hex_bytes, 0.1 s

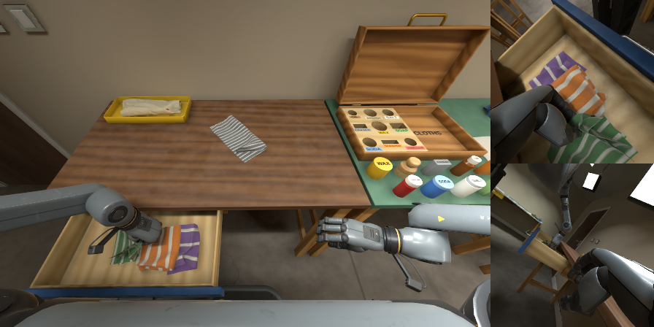R 238 569 160, -53 83 16, -80 -56 24, 34, tips 17 21 124, 26 72 124, 6 72 124, -15 72 121. L -338 645 182, -52 86 0, -86 -52 -1, 0, tips 17 -32 123, 24 -48 124, 6 -47 125, -13 -47 121. Base. Head 0 52. Camera 1415, 0 79 62, 100 0 0

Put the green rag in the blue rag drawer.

800800800800800800A438008008008008008008008008008008008008017E77EA7E4800800FFF7F389A84080D75A83A80079381A7FD79F807800800800800800
